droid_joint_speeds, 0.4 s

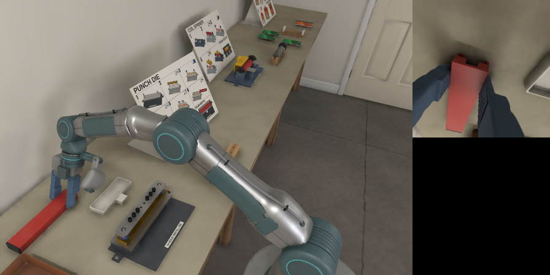R joints 4 55 58 22 70 -103, 746 34 17, 0 35 -94, -100 0 0, 46. Torso joints 36. Base. Camera 117 530 820, 28 -75 -60, -92 -39 6

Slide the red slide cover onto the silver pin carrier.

[0.00, -0.03, 0.02, 0.00, 0.00, 0.04, 0.60, 0.000, 0.000, 0.000, 0.000]
